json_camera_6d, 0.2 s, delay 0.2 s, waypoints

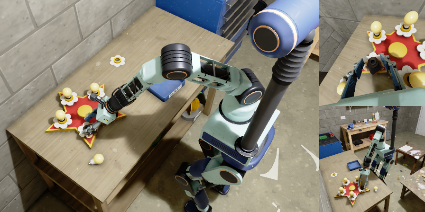R -321 84 1391, -67 43 60, 1 -80 59, 60. Camera 1260, 3 -59 -81
{"arm": {"position": [-0.321, 0.084, 1.391], "rotation": [-0.741, -0.406, -0.534, 0.013, -0.804, 0.594], "gripper": 0.060}}

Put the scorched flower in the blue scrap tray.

{"arm": {"position": [-0.324, 0.095, 1.405], "rotation": [-0.740, -0.407, -0.535, 0.013, -0.804, 0.594], "gripper": 0.060}}
